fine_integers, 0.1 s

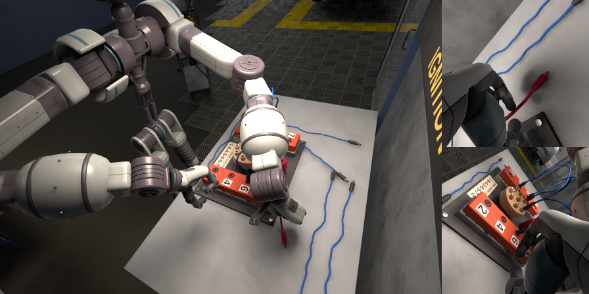R 497 -311 182, 35 -3 -94, 6 100 -1, 6, tips 24 39 133, 26 77 135, 8 54 93. L 704 -204 64, -40 29 -87, -92 -17 37, 6, tips 24 -39 134, 27 -78 135, 9 -54 93. Base. Camera 800 -596 807, -43 57 -70, 87 48 -14
49692,-31117,18166,828,27812,-271,606,2439,3940,13337,2628,7734,13509,809,5439,9321,70389,-20434,6433,22283,-19889,-7838,649,2419,-3910,13357,2650,-7756,13543,855,-5442,9262,0,0,0

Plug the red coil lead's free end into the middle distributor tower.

49685,-31211,18166,706,27815,-249,583,2430,3934,13338,2671,7743,13513,801,5438,9329,70477,-20547,6533,22354,-19778,-7829,691,2425,-3916,13357,2648,-7763,13549,855,-5436,9238,-1,-4,-2
